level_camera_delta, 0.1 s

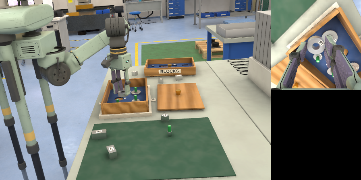R -83 397 990, 1 100 -1, -75 1 66, 39. Base. Camera 1357, -3 38 93, 100 8 0

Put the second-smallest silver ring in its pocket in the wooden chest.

R487497554501500501490 B500500500
